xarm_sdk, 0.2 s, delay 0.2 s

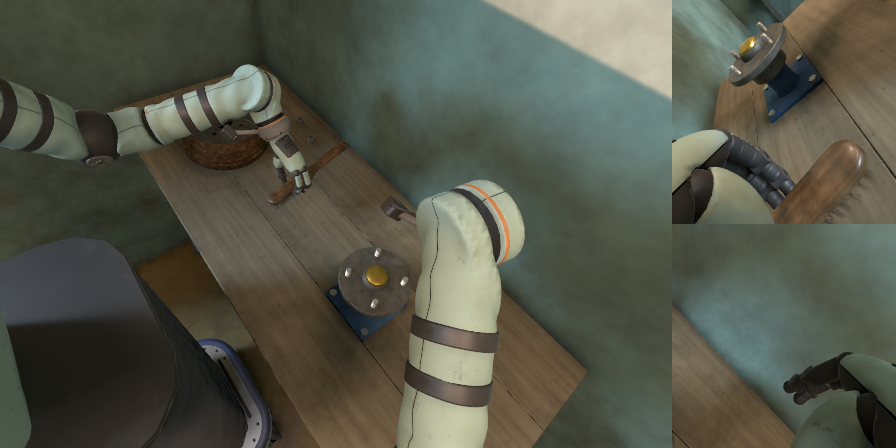R 540 -201 224, 0 0 -100, 100 0 0, 81, tips 13 -10 103, 18 89 104, 3 90 105. L 491 145 83, -1 0 -100, -23 97 0, 23, tips 12 -20 104, 17 -56 105, 2 -56 106. Base. Camera 234 -257 632, 41 40 -82, 78 -61 10
right.set_servo_cartesian([539.5, -201.4, 224.0, -179.9, 0.2, 90.1])
right.set_gripper_position(850)
right.move_thumb(12.6, -10.3, 103.3)
right.move_index(17.8, 89.0, 104.3)
right.move_middle(3.4, 89.6, 105.3)
left.set_servo_cartesian([491.0, 145.2, 83.4, 180.0, -0.5, -166.6])
left.set_gripper_position(246)
left.move_thumb(12.0, -20.3, 104.3)
left.move_index(16.7, -56.1, 104.9)
left.move_middle(2.2, -56.3, 105.7)
base.move(0.0, 0.0, 0.0)

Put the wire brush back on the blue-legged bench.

right.set_servo_cartesian([539.6, -202.0, 223.7, -179.9, 0.1, 90.1])
left.set_servo_cartesian([479.3, 83.2, 62.5, 180.1, -0.4, -181.1])
left.set_gripper_position(84)
left.move_thumb(17.2, -60.4, 84.1)
left.move_index(17.0, -30.7, 93.1)
left.move_middle(3.5, -39.9, 98.5)
